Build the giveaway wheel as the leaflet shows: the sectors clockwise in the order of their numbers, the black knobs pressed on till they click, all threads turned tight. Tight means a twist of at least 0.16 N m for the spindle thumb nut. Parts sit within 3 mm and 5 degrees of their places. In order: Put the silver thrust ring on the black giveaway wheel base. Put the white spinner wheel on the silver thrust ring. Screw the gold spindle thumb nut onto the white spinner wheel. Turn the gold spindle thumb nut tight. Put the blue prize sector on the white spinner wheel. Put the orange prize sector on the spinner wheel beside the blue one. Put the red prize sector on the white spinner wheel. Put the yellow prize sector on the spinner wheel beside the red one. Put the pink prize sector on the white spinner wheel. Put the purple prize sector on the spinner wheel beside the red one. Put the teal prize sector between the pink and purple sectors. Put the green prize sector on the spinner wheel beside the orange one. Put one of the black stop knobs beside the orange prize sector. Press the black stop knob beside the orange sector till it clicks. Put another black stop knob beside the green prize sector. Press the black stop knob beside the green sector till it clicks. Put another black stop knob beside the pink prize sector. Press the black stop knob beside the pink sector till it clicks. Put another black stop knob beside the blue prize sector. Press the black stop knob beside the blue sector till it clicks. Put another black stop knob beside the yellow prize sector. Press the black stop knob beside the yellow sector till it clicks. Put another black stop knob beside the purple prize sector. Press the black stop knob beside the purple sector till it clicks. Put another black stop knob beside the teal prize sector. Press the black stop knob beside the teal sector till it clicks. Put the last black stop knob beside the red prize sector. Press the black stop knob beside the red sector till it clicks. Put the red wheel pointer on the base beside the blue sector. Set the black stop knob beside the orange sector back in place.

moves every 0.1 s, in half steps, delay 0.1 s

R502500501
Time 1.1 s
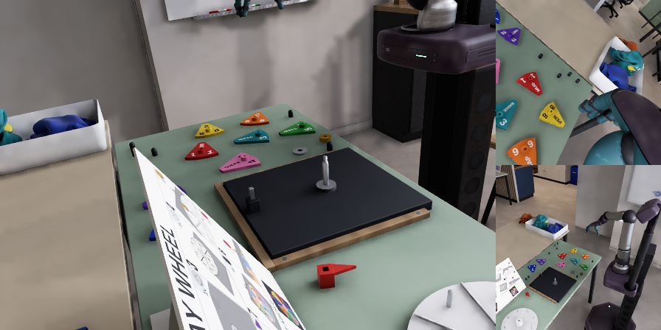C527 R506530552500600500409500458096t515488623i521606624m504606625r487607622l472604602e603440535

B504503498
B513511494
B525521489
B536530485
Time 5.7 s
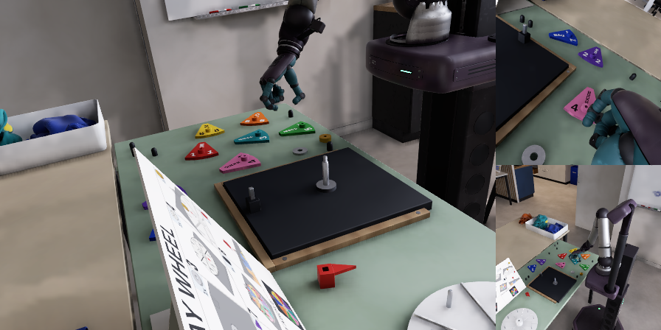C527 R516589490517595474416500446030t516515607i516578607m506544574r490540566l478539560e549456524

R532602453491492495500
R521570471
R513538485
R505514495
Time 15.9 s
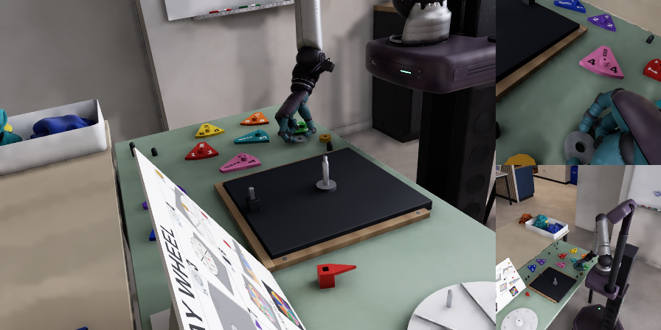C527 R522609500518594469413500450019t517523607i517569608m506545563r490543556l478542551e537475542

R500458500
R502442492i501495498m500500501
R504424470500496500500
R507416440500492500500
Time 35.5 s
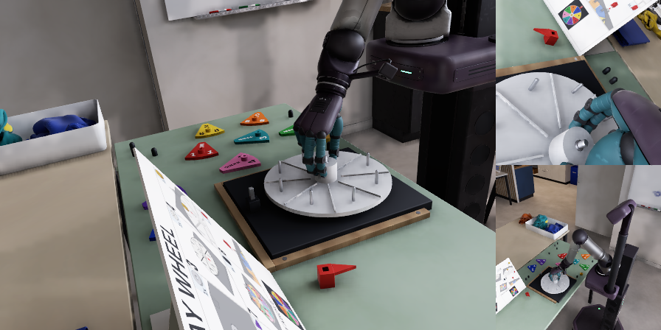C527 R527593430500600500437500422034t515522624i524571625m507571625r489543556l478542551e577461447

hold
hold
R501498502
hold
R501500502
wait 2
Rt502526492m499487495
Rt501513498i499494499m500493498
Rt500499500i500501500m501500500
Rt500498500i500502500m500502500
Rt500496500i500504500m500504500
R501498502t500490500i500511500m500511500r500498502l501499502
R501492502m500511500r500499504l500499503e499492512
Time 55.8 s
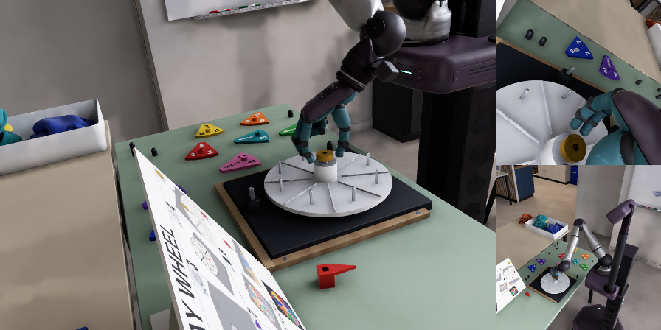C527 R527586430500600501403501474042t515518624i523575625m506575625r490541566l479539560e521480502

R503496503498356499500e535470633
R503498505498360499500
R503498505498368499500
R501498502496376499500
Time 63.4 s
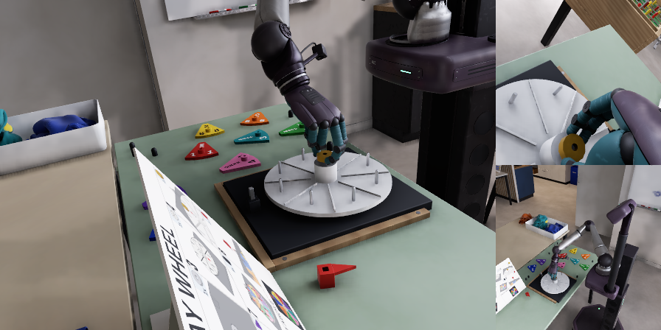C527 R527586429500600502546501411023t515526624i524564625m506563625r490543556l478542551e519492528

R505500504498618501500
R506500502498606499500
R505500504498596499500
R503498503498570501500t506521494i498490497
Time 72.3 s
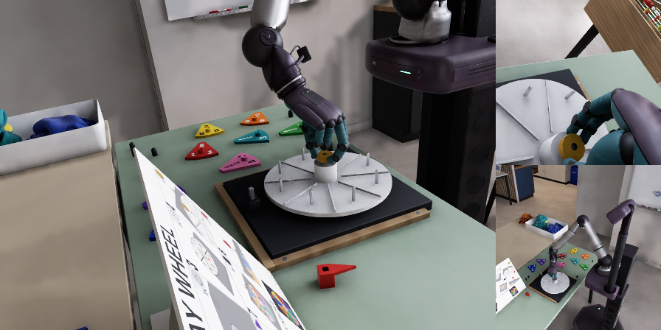C527 R527587429500600500566501425022t513526624i524564626m506563624r490541557l478541551e530468500

R504498501498648499500
R504500501498646499500
R504500501500646500500t506521494m500495499
R506500502500646500500e469538545
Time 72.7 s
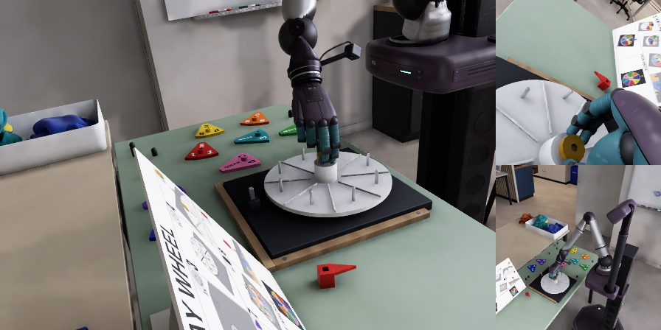C527 R527587429500600500489500401022t513526624i524563625m506562624r490543556l478541551e534465510

R506498502500646500500
R506498502500646500500t508522493m500496498e451550461
R506500502499646502500
R506500500501646502500
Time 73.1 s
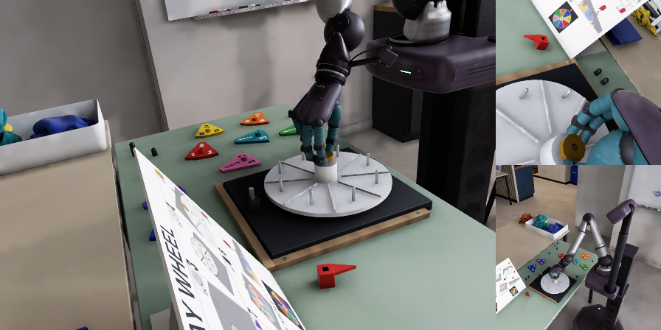C527 R527587430501600500420501440022t513526624i524564626m506563624r490543556l478541551e528472507

R507498498501646502500e476538366
R507498498501646502500
R507498496502646501500
R507500496502646501500e487552399
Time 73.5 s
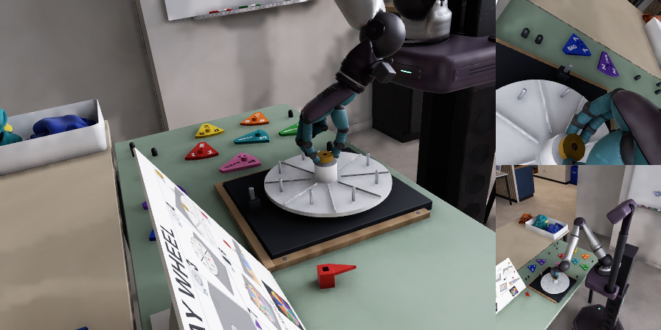C527 R527587430500600499402501518022t514526624i524564626m506563624r490543556l478541551e525477488

R505500495502646501500
R505500495502646501500
R503500497502646501500
R503500497500646500500
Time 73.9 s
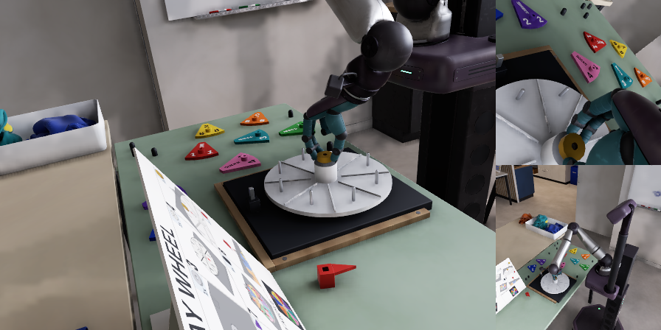C527 R527587430500600500446500584022t514527623i525565626m506563624r490543556l478541551e523485477

R503500497500646500500t508520494i497485495m500494498e476546495
R501500496498646499500
R501500498499646498500
R499500498499628498500
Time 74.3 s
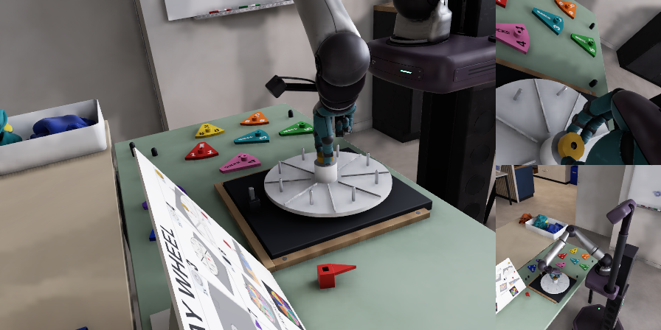C527 R528587430499600500524500597022t516527624i524565626m506563624r490543556l478541551e519491477

R498500499499600498500
R498498499500574500500t504521494m500496499
R498500499500558500500
R499500502500552500500
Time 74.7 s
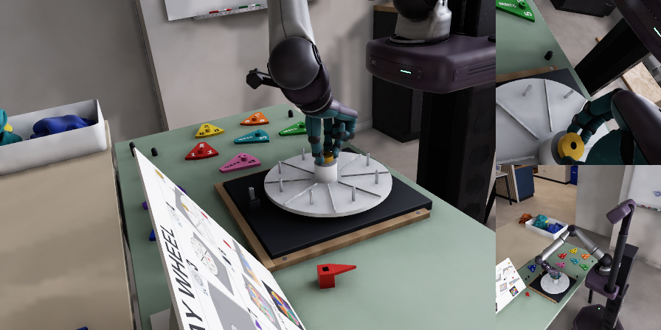C527 R528587429500600501567499574022t516527624i524565626m506563625r490543556l478541551e517493483

R499500502498550499500
R499500502498550501500
R499500502498550501500e491506539
R499500502498550501500e486516548
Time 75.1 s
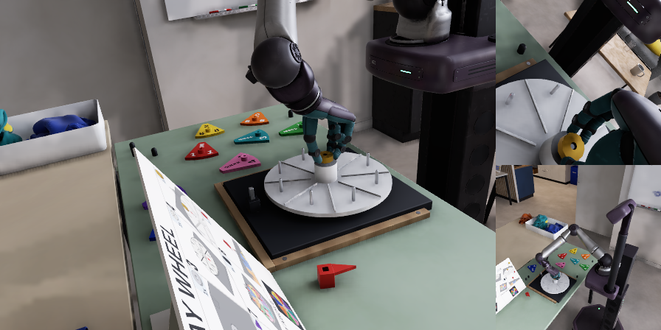C527 R527587429500600501585500552022t516527624i524565626m506563625r490543556l478541551e516493488

R499500502498550499500e482528555
R499500502500550500500e481534559
R499500502500550500500
R501500502500550500500e489522555
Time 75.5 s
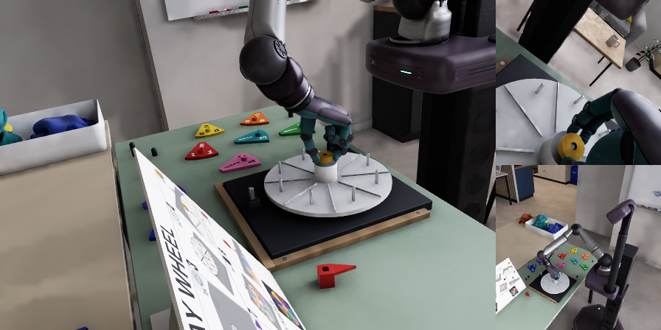C527 R527587429500600501596500527022t515527624i524565626m506563625r490543556l478541551e513497496

R501500502498550499500e489524559
R501500502498550501500e490530564
R501500502498550501500e492534566
R502500501498544501500
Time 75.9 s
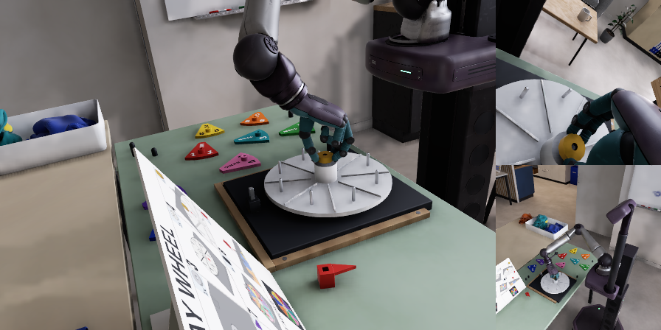C527 R527587430500600501600500499022t512527624i524564626m506564625r490543556l478541551e512501506

R502498501498534499500
R502498501498526499500
R502500501500520500500t512521493
R502500501499518502500
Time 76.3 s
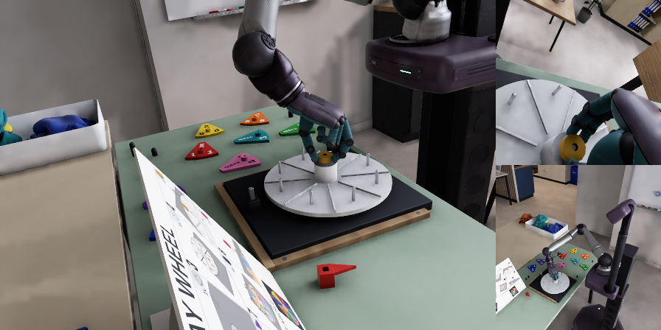C527 R527587430501600500599499483022t510527624i524563625m506564625r490543556l478541551e512502511

R502500501499518502500e501502517
R502498501498518501500
R502498501498518499500t514522494m500494498
R502498501498518499500e500510521
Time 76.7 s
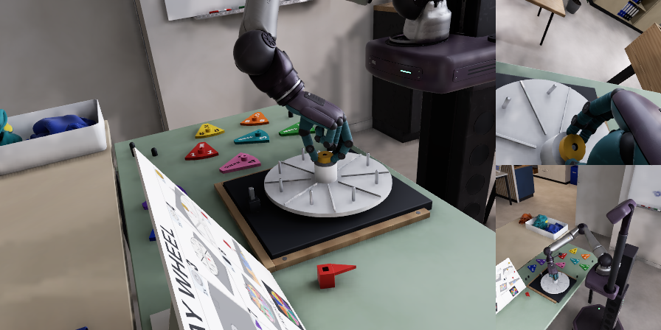C527 R527587430500600500596500474022t510527623i524563625m506564625r490543556l478541551e512502514

R501498502500500500500e499504498
Re500500494
hold
hold
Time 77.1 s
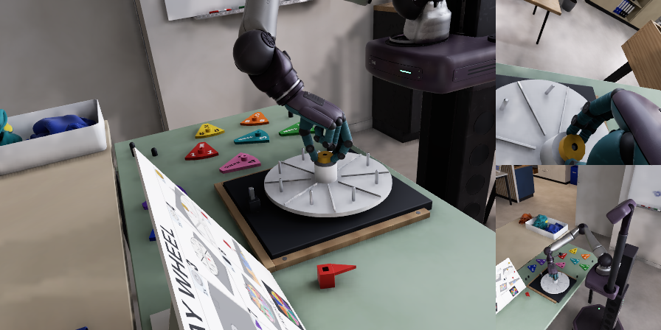C527 R527587429501600501596500474022t511527624i524563625m506564625r490543556l478541551e512502514

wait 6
Rt508511498i498493498m500497499
Rt500499500i500499500m500499500
Rt500498500i500502500m500502500
Rt501496500i500504500m500504500
Rt503491500i500512500m500511500r500499502l500499501
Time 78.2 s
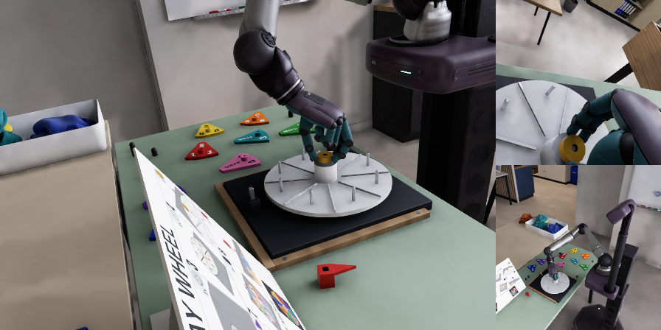C527 R527587430501600501596500474027t510524624i524565626m506566625r490543556l478541551e512502514

Rt504491500m500510500r500497503l501497503
Rt503496500i500507500r500498506l501498505
Rt502501501m500502500r500499504
Rl500500502
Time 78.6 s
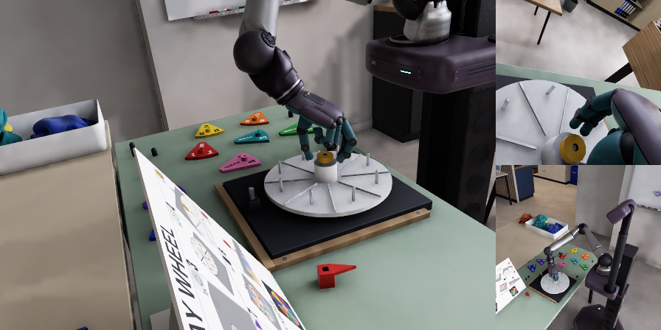C527 R527587430500600501596500474044t514517624i524576626m506576625r490540561l479539556e512502514

Rt501501500r500500502l500500502
hold
Rr500500502
Rr500500502l501500502
Rr500500502
Rt500505500i499494500m500495500r500500502l500500502
hold
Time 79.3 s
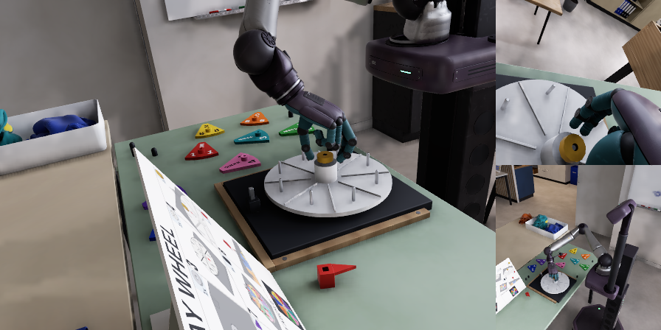C527 R527587430500600500596500474043t515518624i524576626m506575625r490540565l479539559e512502514

Rt500505500i500494500m500495500
Rt500504500i500494500m500495500
Rt500504500i500494500m500495500
Rt500499500i500493500m500495500
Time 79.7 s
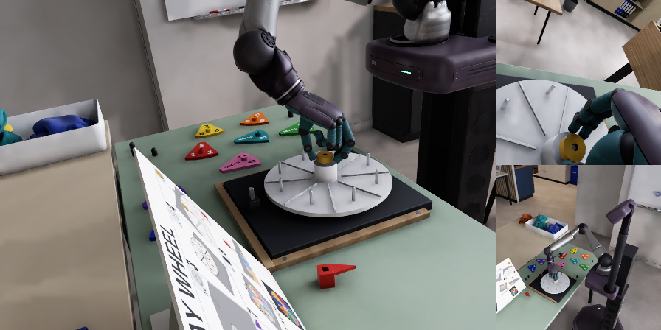C527 R527587430500600500596500474029t515523624i524567626m506568626r490540566l478539560e512502514

Rt500499500i500493500m500495500
Ri500499499m500494500
Rt500503500i500496499m500499500
Rt501511498i499493498m500497498r500500499l501501499
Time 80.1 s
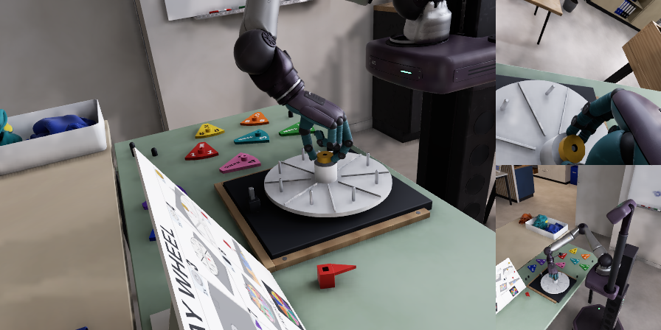C527 R527587430500600500597500474026t515523625i524564626m506564626r490540566l478539560e512502514

Rt502519495i498489497m500493496r500500497l501500497
Rt501516496l501500497
Rr500500497l501500497
Rr500500497l501500497
hold
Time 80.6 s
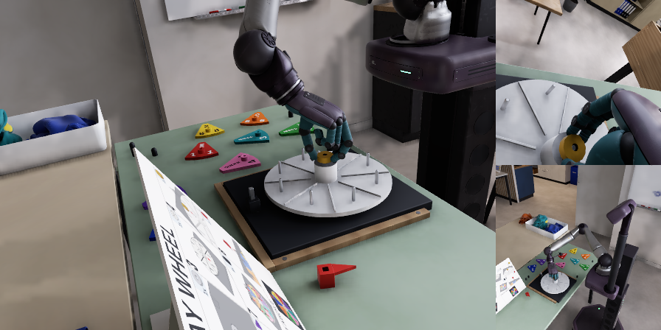C527 R527587430500600500596500474024t515525624i524563626m506564625r490540562l479539556e512502514

Rr500500497l500500498
hold
Rr500501497l500501498
hold
Rt501507499i499495499m500497499r500500499
Rt500499500i500499500m500499500r500499501l500499501
Rt500498500i500502500m500502500
Rt500496500i500504500m500504500r500500501
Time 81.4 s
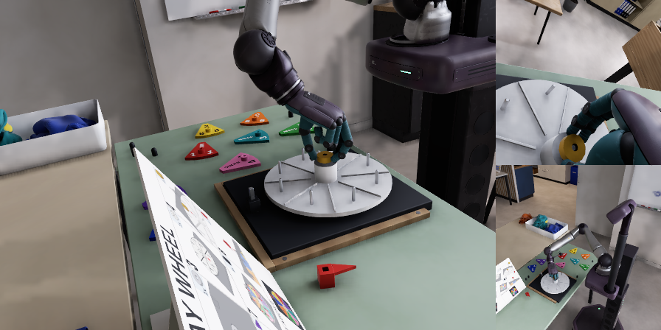C527 R527587430500600500596500474027t515523624i524564626m506565626r491540559l479539553e512502514

Rt500491500i500513499m500511500r500500502l500500502
Rt500494500m500510500l500500503
Rt500498500i500507499m500506500r500500502l500500503
Rt500502500i500501500r500500502l500500503
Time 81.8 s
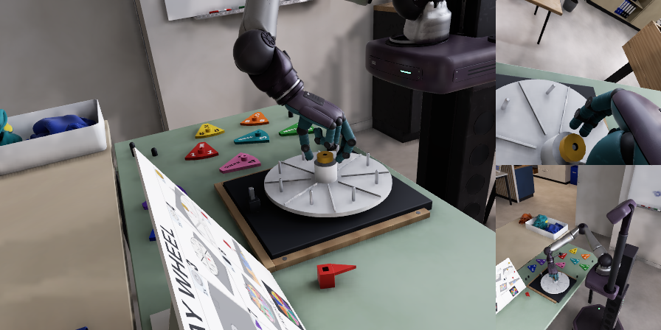C527 R527587430500600500596500474044t515517624i524576625m506575626r491540561l478539556e512502514

Rr500500502l500500503
Rr500500502
R502498501500476500500r500500502
R502500501500436500500r500500502l501500501
R502500501500398500500r500500502
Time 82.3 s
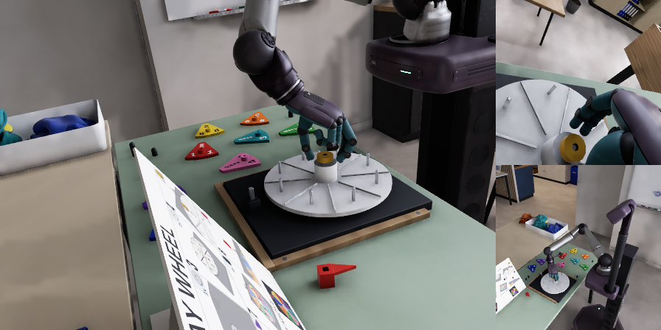C527 R527587430500600500599500485042t515518624i524576626m506575626r491540564l478539559e511503511

R502500501500376500500
R502498501500366500500r499500501
R502498501500362500500
R502498501502362501500
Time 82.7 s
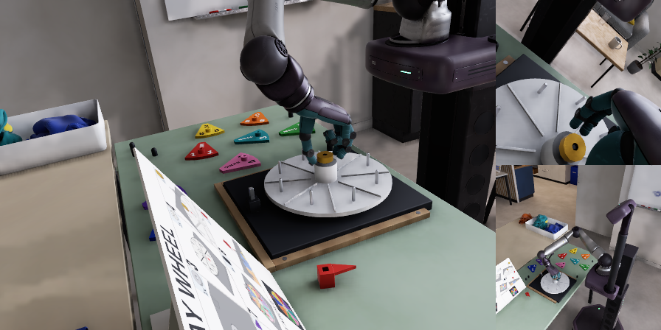C527 R527587430500600499585500553042t515518624i524576626m506575626r490540565l479539560e511506494

R502498501501362502500e521474412
R502498501501362502500t500505500i500494500m500495500e532448418
R501498502501362502500e539432430
R501496502502386501500t500505500i500494500m500494500
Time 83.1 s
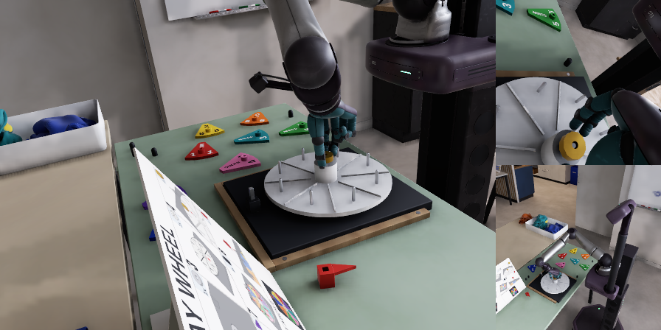C527 R527587429500600499524501597035t515522625i524571626m506572626r490540566l479539560e515499481

R501496502502426501500t500505500i500494500m500494500
Rt500504500i500494500m500494500
Rt500505500i499499500m500494500
Rt500505500m500499500
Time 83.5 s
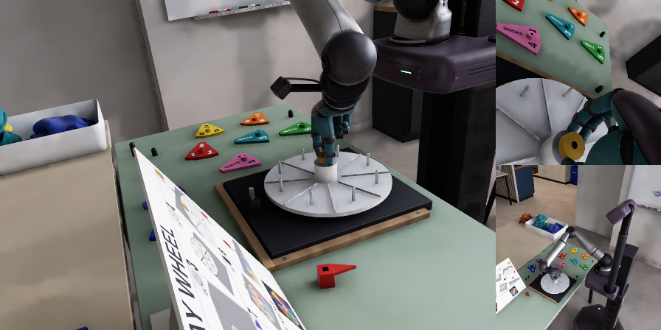C527 R527587430500600500492500600026t515526625i524568626m506566626r490540566l479539560e517495478

Rt501505499i499494499m500497499
R499500502500502500500t501512497i499490498m500493497r500501498l500500498
R499500502500516500500t501514495i499488497m499491496r500500497l501500497
R499498502500534500500t501516495i499488497m499491496
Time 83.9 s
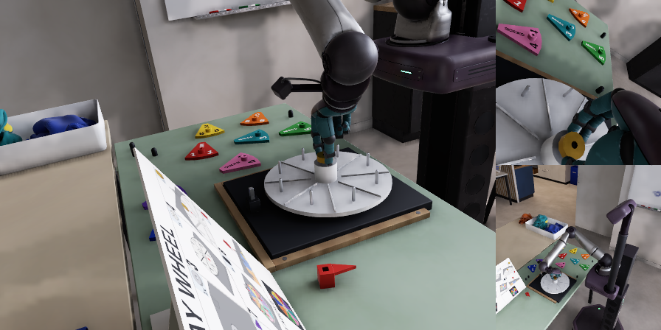C527 R527587430500600500494500600023t515528624i524567626m506565625r490540564l479539558e517495478

R499498502500546500500t502518494i499488496m499491496r500500497l501501497
R501498502500552500500t503520494i498487496m500490496r500500497
R501498502500554500500t505520494l500500498
R501498502500554500500r500501497l500500498
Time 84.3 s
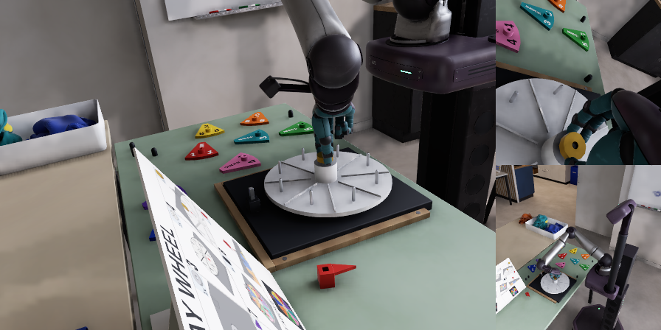C527 R527587430500600501520499598021t510528624i525565625m506565625r490540560l479540555e516497479

R501498502500554500500t508520494i498489497l500500498
R501498502498554499500
R501498502498554499500t512520494r500501498l500501498
R502498501498554499500
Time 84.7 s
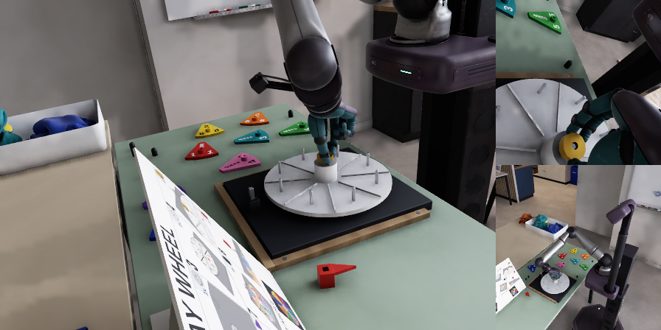C527 R527587430500600500548500588020t507529623i525564625m506565625r490541558l478540553e515498482

R502498501500544500500t515520494
R501498502500534500500t515520494i497490497r500501499l500501499
R499498502500524500500
R501498502500492500500t517520494i496489496r500501499
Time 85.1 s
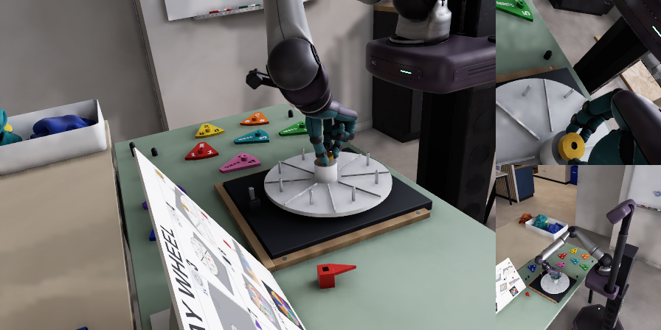C527 R528587429500600501565499576020t508529623i525564626m506564625r490542556l478541551e514498485

hold
Rt518520494i496488496
hold
hold
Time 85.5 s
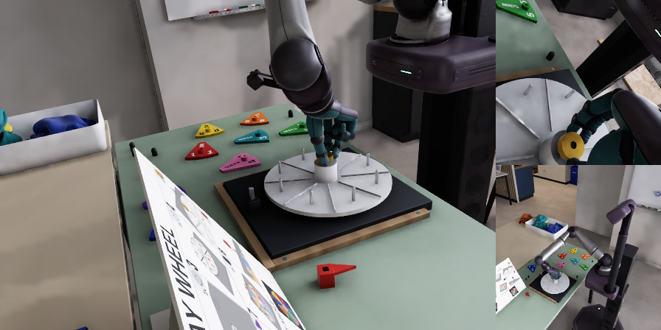C527 R528587429500600501559499581020t510529624i525565625m506563624r490542556l478542551e515498484

Rt509511498i498493499m500496499
Rt499500500i501500500m500500501
Rt500498500i500502500m500502500
Rt501496500i500504500m500504500
Rt503490500i500510499m500511499r500499502l500499501
Rt506490500i499509499m500512499r500497503l501497503
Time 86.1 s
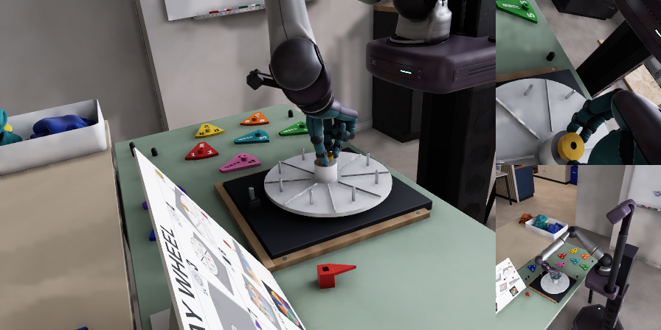C527 R527587430500600501560499580028t509525624i525569626m506567625r490542556l478542551e515498484

Rt505494500i499505499m500507500r500498506l501498505
Rr500499504l501499503
Rt501501501i499499501r500500503l500500502
Rr500500502l500501503
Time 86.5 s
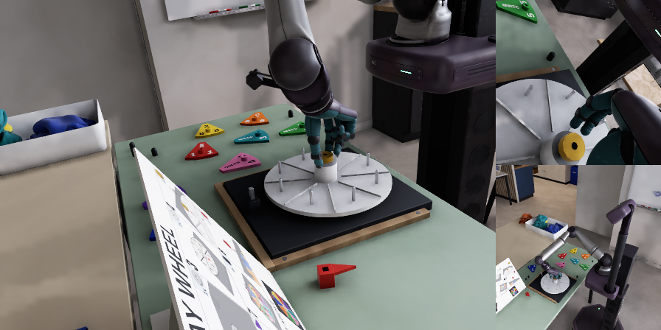C527 R527587430500600501560499580044t514517624i524576625m506576625r490540561l479539555e515498484

Rt501501500r500500502l500500504
Rr500500502
Rr500500502
Rr500500502
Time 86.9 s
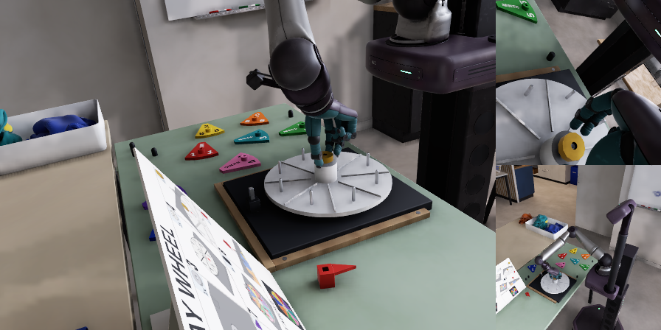C527 R527587430500600501560499580042t515518624i523575626m506576625r490540565l478539559e515498484

R501500502498494499500
R501500502498462499500
R501498502500426500500
R501498502500398500500
R502498501499386502500
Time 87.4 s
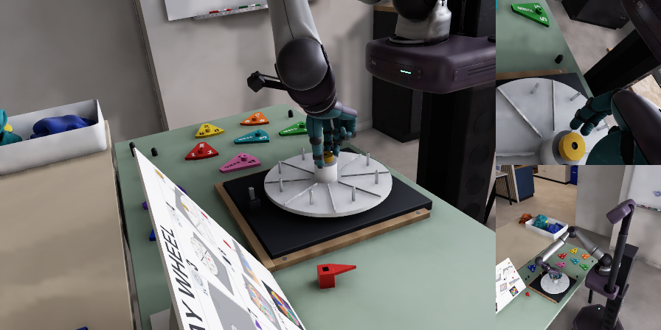C527 R527587430500600500539500592042t515518624i523575626m506576625r490540566l478539560e516497480

R501498502500380500500
R501498502499380502500e514476487
R501498502501380502500
R501492502499386502500
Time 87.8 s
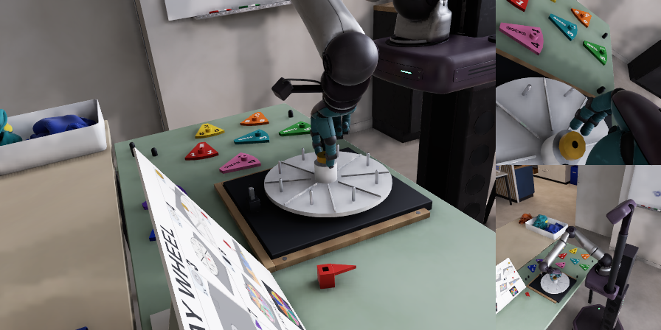C527 R527587430500600500474500597042t515518624i523575626m506576625r490540566l478539560e518493478

R500468500500416500500
R492442500501450498500
R462446495500466500500
R427468492500464500500t500504500i500494499m500496500e501482542
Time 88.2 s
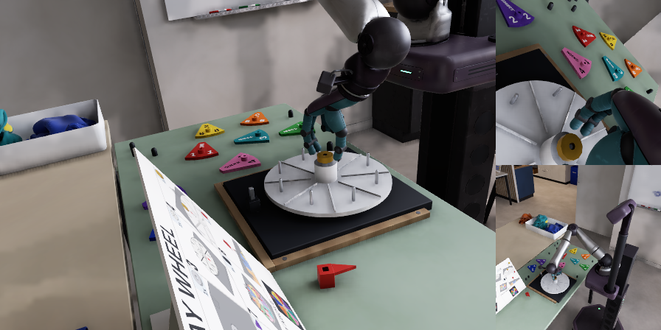C527 R527582429500600500435500576042t515518624i523575626m506576625r490540566l478539560e521485482

R400492486500456500500e490500543
R388506485500452500500t500504500m500496500e486510544
R384512484500452500500t500499500i500501500m501500500
R384516484498452501500t500505500i500498500m500498500r500500499l501500499
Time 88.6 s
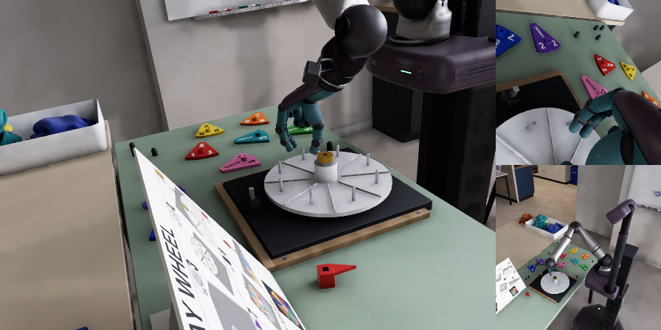C527 R511580427501600500418501558033t515522624i523569625m506572625r490540566l478539560e519486489

R384518484498450501500t500502500i500500501m500498500r500500501l501500500
R384520484498450501500t500507499i500497500m500497500r500501500l500500499
R384520484499450502500t500499500i500501500m500501500r500500501l500500501
R384520484499450502500t500499501m500500501e482532534
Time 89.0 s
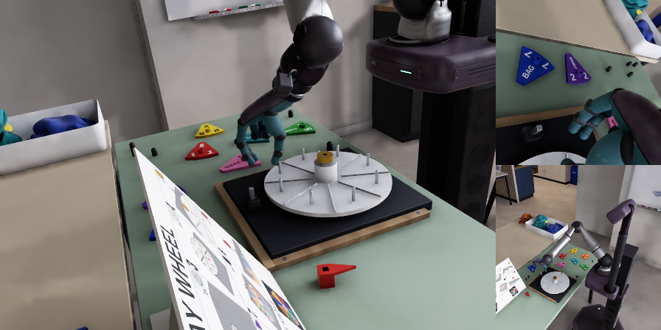C527 R493583423501600500406501533027t515526624i523568625m506569625r490540566l479539559e517489494

R384522484499450502500i500501500
R384522484498450501500m500499500
R383524486498450501500
R384526484498450501500
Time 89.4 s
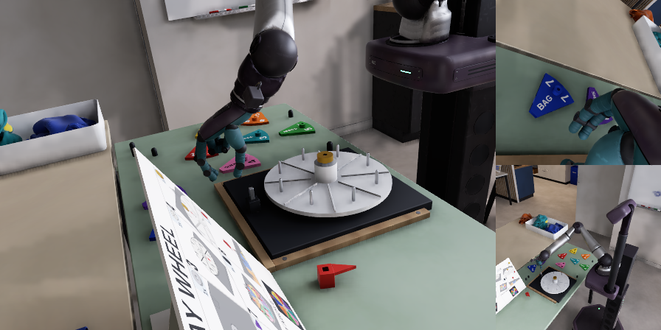C527 R474587420501600501400501506030t515524625i523569625m506570625r491540566l479539560e514495499

R384532484498450501500
R386538484498452501500e477572508
R400546486498458501500e478578504
R420550490498468501500
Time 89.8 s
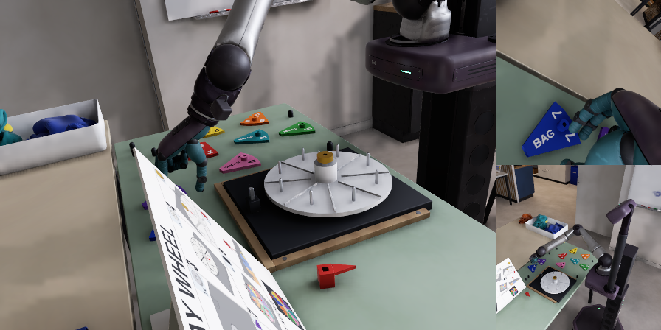C527 R455592417501600501402501478030t515524625i523569625m506569625r491540566l479539560e511505500

R452540495498480501500
hold
hold
hold
